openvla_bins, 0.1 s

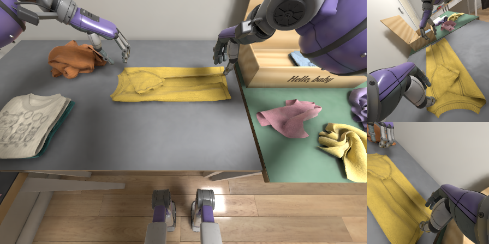R 127 -186 401, 0 47 88, -35 -83 44, 41, tips 15 19 124, 21 75 126, 4 75 125, -12 75 122. L -228 -217 424, 1 47 88, -95 27 -14, 28, tips 15 -25 125, 21 -68 125, 4 -69 125, -12 -69 121. Base. Head 0 62. Camera 360, 0 -47 -88

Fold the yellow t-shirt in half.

128 128 128 128 128 128 109 128 128 128 128 128 128 128 128 128 128 128 128 127 126 133 127 133 137 75 128 128 128 128 128 128 128 128 128 128 128 128 128 128 128 128 128
